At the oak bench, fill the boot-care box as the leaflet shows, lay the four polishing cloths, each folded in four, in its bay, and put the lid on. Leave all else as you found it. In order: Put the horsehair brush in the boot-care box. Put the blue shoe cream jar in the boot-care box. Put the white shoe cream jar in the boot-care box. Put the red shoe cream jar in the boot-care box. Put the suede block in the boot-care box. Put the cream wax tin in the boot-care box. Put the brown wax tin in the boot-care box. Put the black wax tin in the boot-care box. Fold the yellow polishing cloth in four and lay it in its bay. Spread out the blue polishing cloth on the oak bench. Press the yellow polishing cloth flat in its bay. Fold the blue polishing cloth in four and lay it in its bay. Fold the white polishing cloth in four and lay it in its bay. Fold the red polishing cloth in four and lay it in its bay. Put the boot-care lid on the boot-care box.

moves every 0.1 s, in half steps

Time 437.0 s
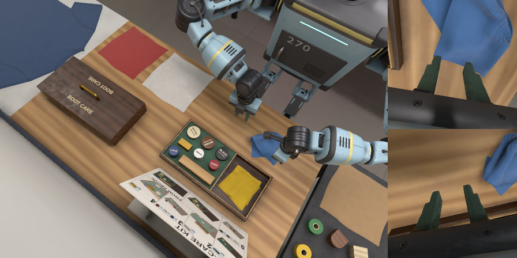C565 R563720362511599493581487444035e507647422 L600730327510599511565486574035e671669310

R500500500500500500500
hold
L500502500
L503510499500504500500
L504518500500508500500
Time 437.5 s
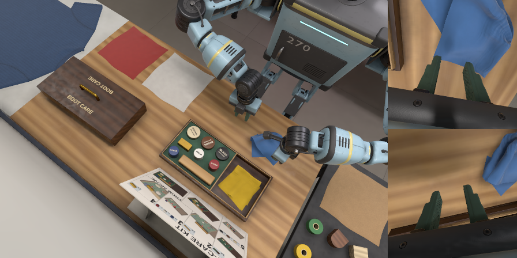C565 R563720362511599493581487444035e507647422 L600730327510599510566486574035e671669310

L504526500500510500500
L504534500500510500500
L504536500500510500500
L504534500500512500500
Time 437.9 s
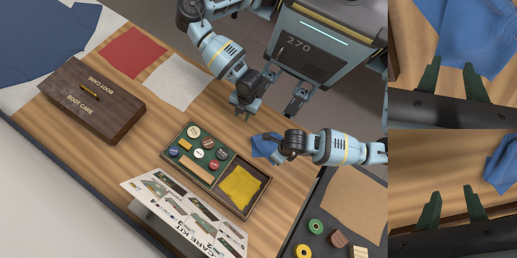C565 R563720362511599493581487444035e507647422 L601737327511599510572486568035e671672311

L503528499500510500500
L503520499500506500500
L502510501
hold
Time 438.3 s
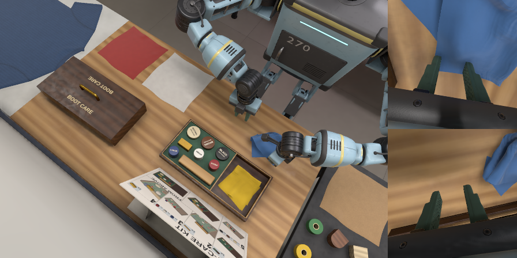C565 R563720362511599493581487444035e507647422 L601741327511599509575486564035e671674311

L500500500
hold
hold
L500502500
L500504500
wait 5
L501504498
L497504497
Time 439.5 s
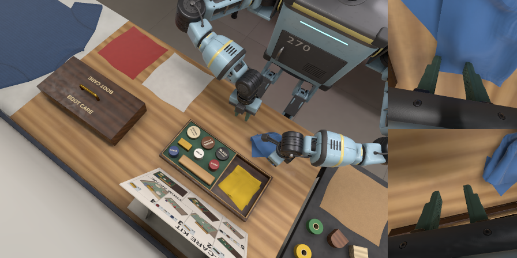C565 R563720362511599493581487444035e507647422 L601742326511599509575486565035e671674311

L494504493
L491504490
L490506489
L490506489
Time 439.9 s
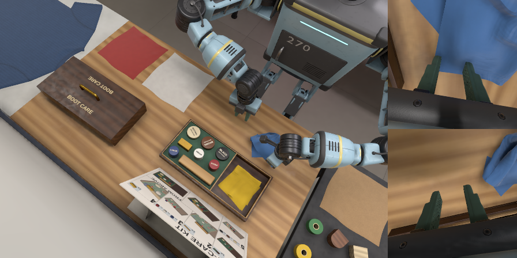C565 R563720362511599493581487444035e507647422 L599742324511599509575486565035e669674312

L490506489500502500500
L490506489499502502500
L492506492496500505500
L494506493492500508500
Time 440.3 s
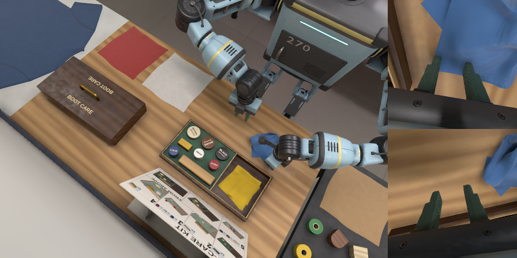C565 R563721362511599493581487444035e507647422 L597742323508599507576490564035e668674312

L496506494492500509500
L497506497492500509500
L497504497492500508500
L497504497495498507500
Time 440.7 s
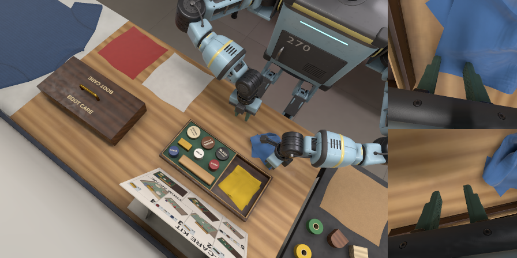C565 R563720362511599493581487444035e507647422 L596742322501600501576498565035e671674311

hold
L498504499497500501500
hold
hold
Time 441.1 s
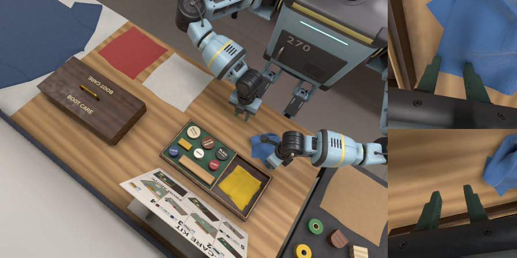C565 R563720362511599493581487444035e507647422 L596742322501600500576500565035e671674311

hold
L500504500500500500500
L500504500503500499500
L500504500503500497500
L500506500
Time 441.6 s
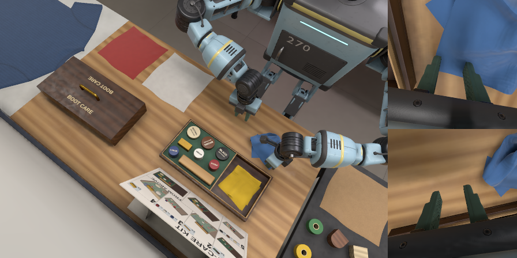C565 R563720362511599493581487444035e507647422 L596742322502600502576497565035e671674311

hold
hold
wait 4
L500506500500500500497
hold
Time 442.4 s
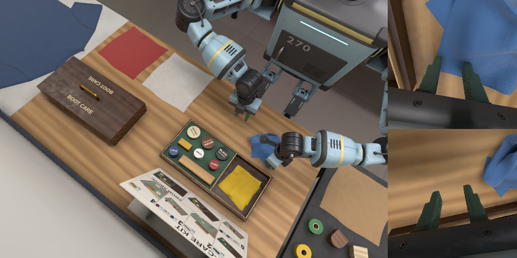C565 R563720362511599493581487444035e507647422 L596743322502600501576498565032e671674311

hold
hold
L502504501500500500495
L502506501
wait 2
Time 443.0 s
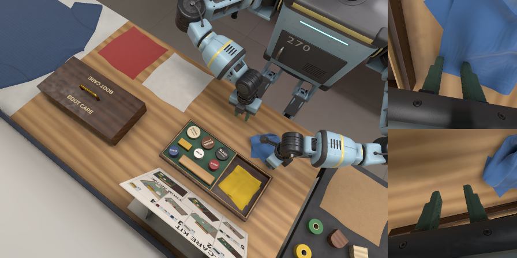C565 R563720362511599493581487444035e507647422 L596743322502600502576498565027e671674311

L500506500501500498495
hold
hold
hold
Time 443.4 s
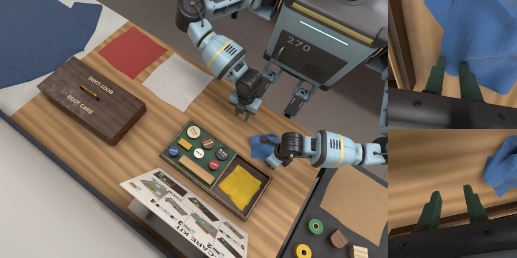C565 R563720362511599493581487444035e507647422 L596743322502600502576497565022e671674311

L501506498500500500496
hold
hold
hold
L500506500500500500495
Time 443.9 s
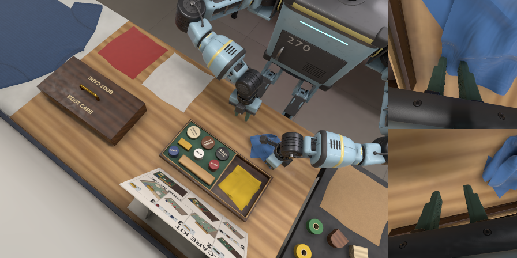C565 R563720362511599493581487444035e507647422 L596743322502600502576497565014e671674311

hold
hold
hold
L500506500498500499496
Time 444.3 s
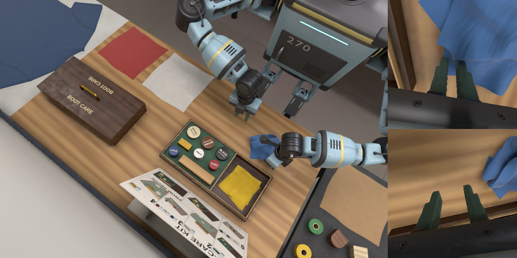C565 R563720362511599493581487444035e507647422 L596743322502600502576497565010e671674311

hold
hold
hold
L501506498500500500495
L501504498500500500495
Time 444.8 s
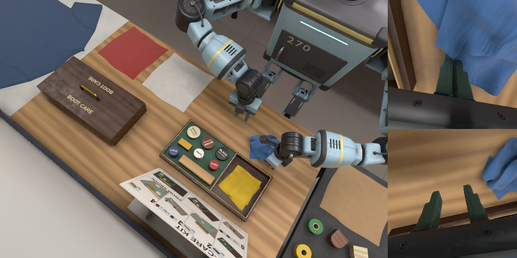C565 R563720362511599493581487444035e507647422 L596742322502600502576497565002e670674311

L500506500
hold
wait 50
L504496500502498505500
L506484501505496513500
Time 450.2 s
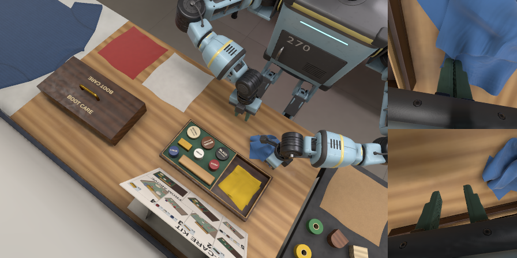C565 R563721362511599493581487444035e507647422 L596742322501600502576498565002e672674311

L510472502507492518500
L515468505509492519500
L519472506512490518500
R500500500 L521478507515488520500
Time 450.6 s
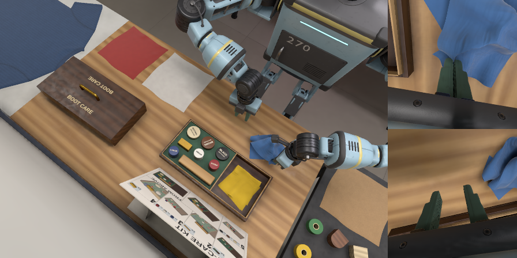C565 R563720362511599493581486444035e507647422 L599736323487599509572503570002e683674310

L526482509519488521500
L531482509519488521500
L533484510519486521500
L530484511518488519500
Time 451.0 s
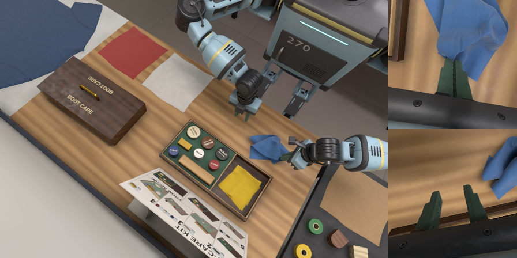C565 R563720362511599493581486444035e507647422 L606732325470593521564504577002e700674311

L525488509515490515500
L517490505510492511500
hold
L502500501502500501500
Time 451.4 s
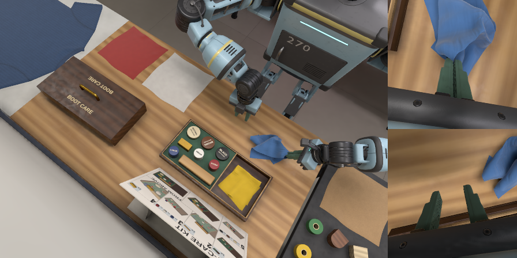C565 R564720362511599493581487444035e507647422 L610729326461588526559502581002e708674313

hold
hold
L500500500
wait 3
L500492504
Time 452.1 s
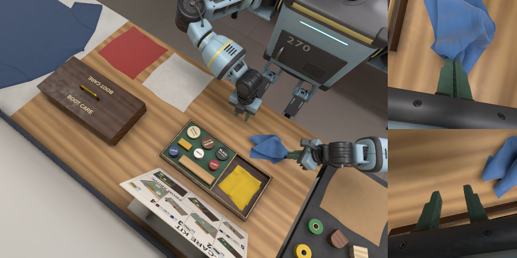C565 R563720362511599493581487444035e507647422 L610729326461588526559502581002e708674314

L499484506
L500476509
L501472513
L500470515
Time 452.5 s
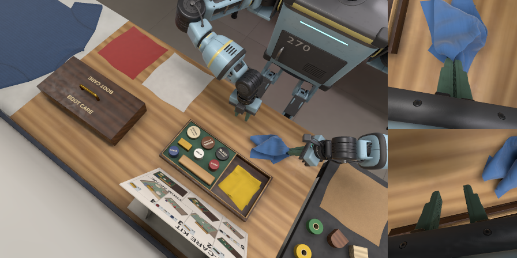C565 R563720362511599493581487444035e507647422 L610724328461588526559502581002e709672313

L498468514
L499468513
L499468513
L501470513e502484495
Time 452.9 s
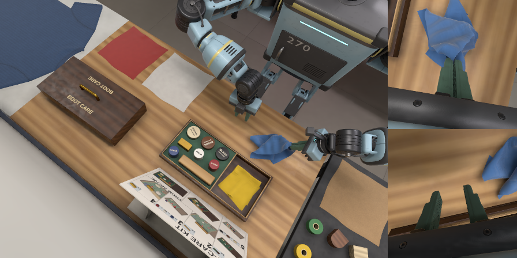C565 R563720362511599493581487444035e507647422 L610717331461588526559502581002e709670312

L501472513502500501500e502484496
L500476511
L499482506
L500492504
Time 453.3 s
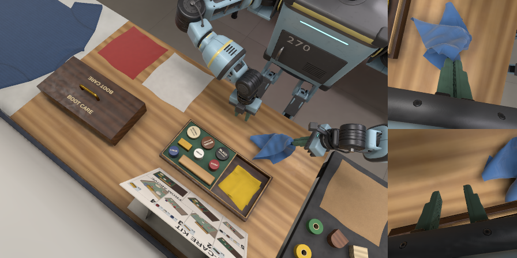C565 R563720362511599493581487444035e507647422 L610712333461588527559502581002e709667312

hold
hold
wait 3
L497488501498500499500
L497474503
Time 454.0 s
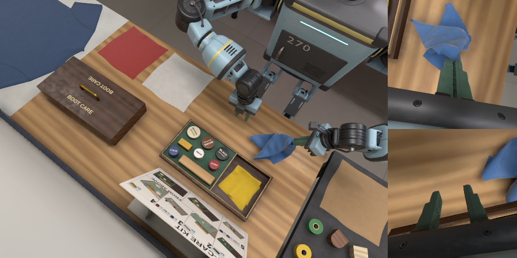C565 R563720362511599493581487444035e507647422 L610711334461588526559502581002e708667311

L496462505497500497500
L493456506498500495500
L492452508498500495500
L493454506497500497500
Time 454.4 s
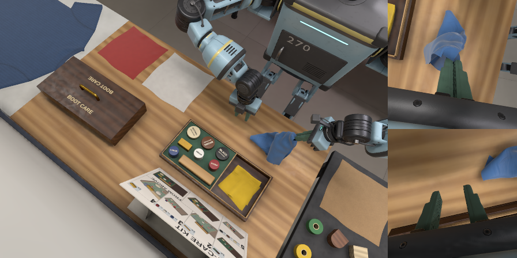C565 R563720362511599493581487444035e507647422 L609702335464590525559502581002e704663310

L493452506497500497500
L493452506498500495500
L492452508498500495500
L492452508497500497500e478470490
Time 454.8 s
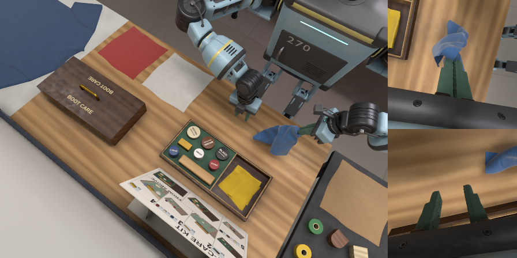C565 R563720362511599493581487444035e507647422 L607693336466591523559502580002e699659308

L493452506497500497500
L495452507498500495500
L493452506497500497500
L493454506497500497500
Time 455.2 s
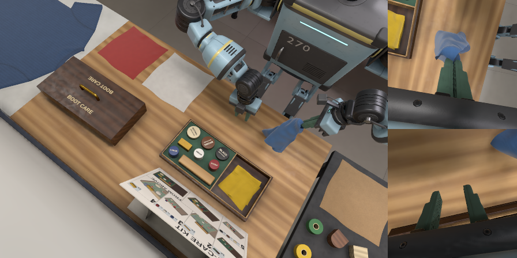C565 R563720362511599493581487444035e507647422 L606681338469593520559502580002e694652306

L495464507
L496474505499500497500
L499486502
hold
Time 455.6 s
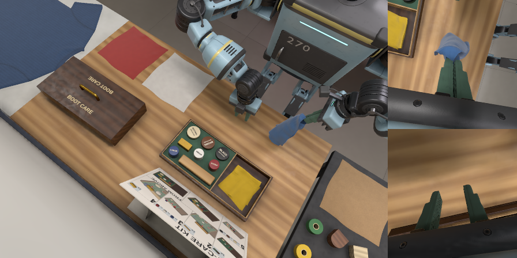C565 R563720362511599493581487444035e507647422 L605675339471594519559502581002e691649306

L500500500
hold
hold
hold
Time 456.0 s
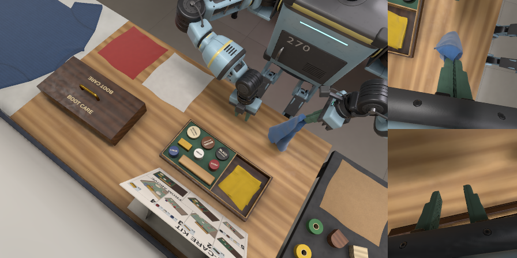C565 R563720362511599493581487444035e507647422 L605675339471594519559501581002e691649306

hold
hold
hold
hold
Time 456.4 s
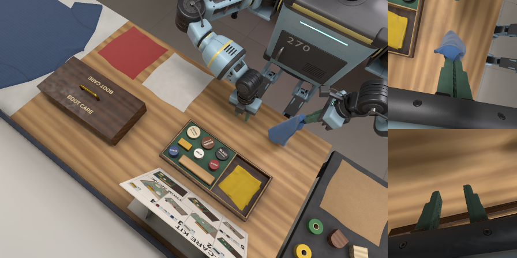C565 R563720362511599493581487444035e507647422 L605675339471594519559501581002e691649306

hold
hold
hold
hold
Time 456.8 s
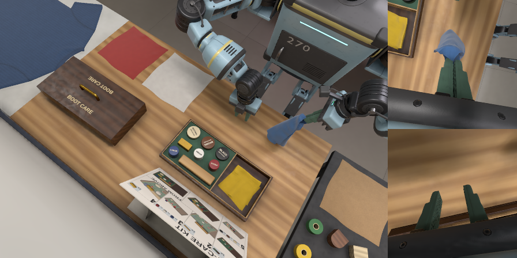C565 R563720362511599493581487444035e507647422 L605675339471594519559501581002e691649306

hold
hold
hold
hold
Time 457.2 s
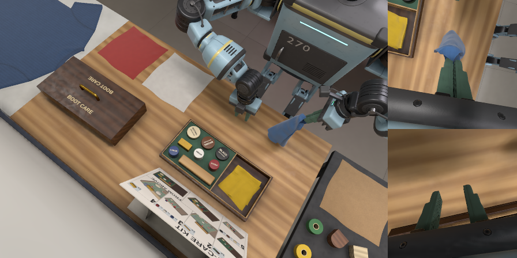C565 R563720362511599493581487444035e507647422 L605675339471594519559501581002e691649306

hold
hold
hold
hold
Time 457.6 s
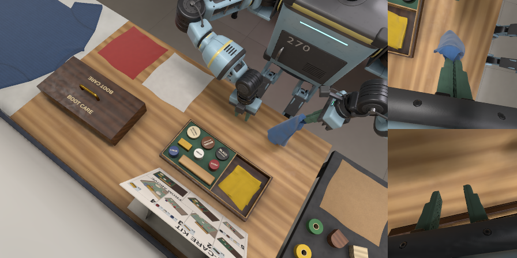C565 R563720362511599493581487444035e507647422 L605675339471594519559501581002e691649306

hold
hold
hold
hold
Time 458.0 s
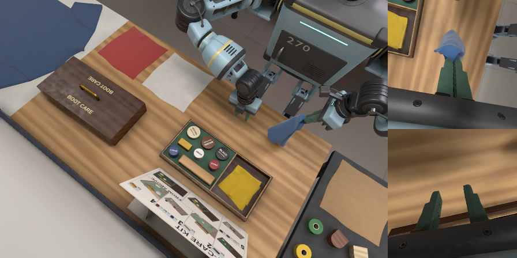C565 R563720362511599493581487444035e507647422 L605675339471594519559501581002e691649306

L500500500498500499500
L499500497495504496500
L500498496490508493500
L499496493485512489500
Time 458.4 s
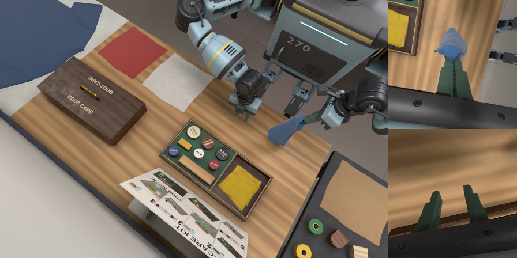C565 R563720362511599493581487444035e507647422 L605674338476596515563504578002e688648305

L500494491480514485500
L499494493479516484500
L499494493480516485500
L498494490480514485500e468470503
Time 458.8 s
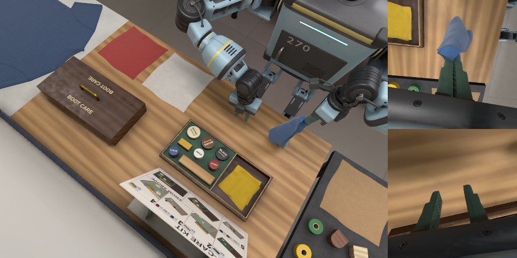C565 R563720362511599493581487444035e507647422 L605673336488599502572507569002e680643306

L498494490480514487500e473458506
L500494491478516486500e477450507
L500494491479516484500e476448509
L498492490480516485500e475446513
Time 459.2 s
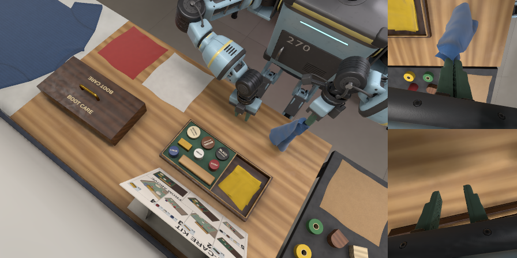C565 R563720362511599493581487444035e507647422 L604672334498599487581509558002e675632307

L498492490480516485500e477450514
L498492490480516487500e478450516
L497492492480516487500e476448520
L497492492480514485500e475448522
